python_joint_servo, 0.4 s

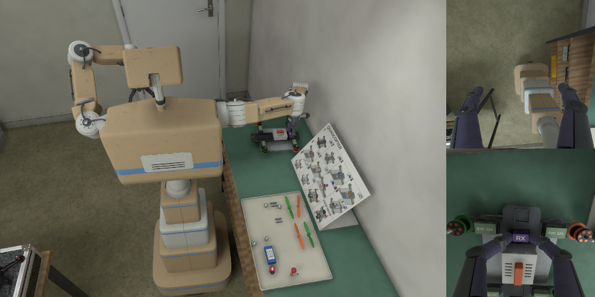R joints 57 72 -74 55 -71 1 -107, 295 -637 55, 0 0 -100, -100 1 0, 26, tips 0 -21 145, 0 21 146. L joints 124 13 -117 101 -65 29 -94, 383 144 279, 0 0 -100, 0 -100 0, 126, tips 0 75 146, 0 -74 147. Torso joints 621. Base. Camera -858 -151 1293, 66 -6 -75, -10 -99 -1
right.servo_j([0.991, 1.254, -1.288, 0.964, -1.244, 0.011, -1.871])
right.gripper.move(0.026)
right.move_thumb(0.000, -0.021, 0.145)
right.move_index(0.000, 0.021, 0.146)
left.servo_j([2.172, 0.219, -2.048, 1.755, -1.136, 0.510, -1.634])
left.gripper.move(0.126)
left.move_thumb(0.000, 0.075, 0.146)
left.move_index(0.000, -0.074, 0.147)
torso.move(0.621)
base.move(0.000, 0.000, 0.000)

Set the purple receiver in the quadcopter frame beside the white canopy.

right.servo_j([1.002, 1.265, -1.283, 0.981, -1.260, 0.005, -1.865])
right.gripper.move(0.033)
right.move_thumb(0.000, -0.025, 0.145)
right.move_index(0.000, 0.024, 0.146)
